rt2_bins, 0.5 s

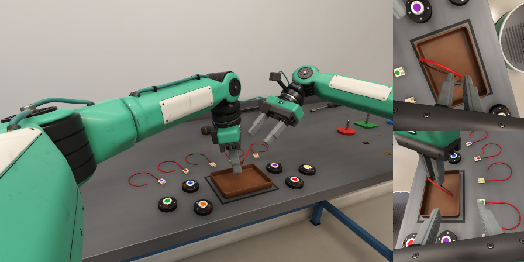R 694 -181 101, -10 74 -66, 99 14 1, 58. L 632 -76 59, -10 -19 -98, -87 49 -1, 15. Camera 155 193 393, 87 -29 -40, -33 -94 -2

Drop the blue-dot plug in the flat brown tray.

0 128 128 129 128 128 128 120 127 126 105 130 128 125 254
